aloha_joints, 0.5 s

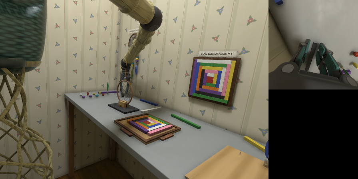R joints 86 7 61 64 -80 -61 14, 857 72 49, 0 0 -100, -66 75 0, 30. Torso joints 777. Camera -91 -620 289, 83 52 -18, 54 -84 8
[1.493, 0.130, 1.058, 1.121, -1.398, -1.067, 0.241, 0.26, 0.777]

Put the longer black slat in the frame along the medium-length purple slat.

[1.472, 0.074, 1.073, 1.030, -1.393, -1.082, 0.207, 0.26, 0.777]
